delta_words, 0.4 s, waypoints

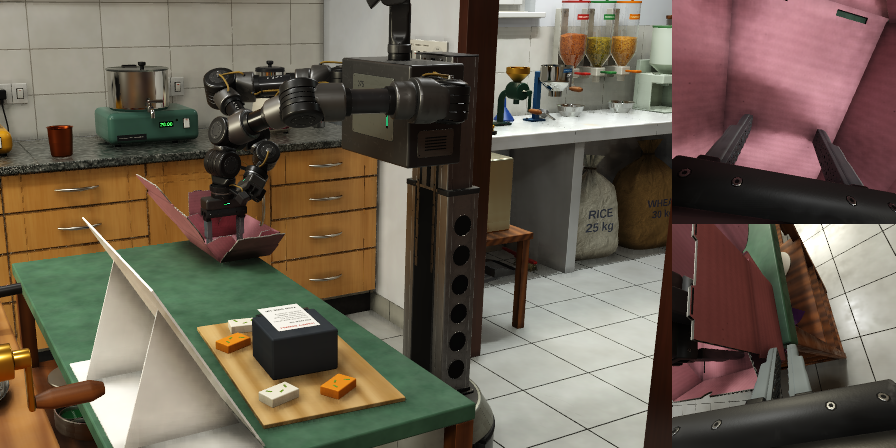R -280 571 2213, -39 71 -58, -46 40 80, 10. L -289 603 2076, 0 100 0, -87 0 -50, 74. Base. Camera 618, 0 26 97, 100 0 0

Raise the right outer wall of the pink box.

R left 2 down 3 away 8 tipaway 0 open 1 L down 8 tipaway 0 open 1 B500500500
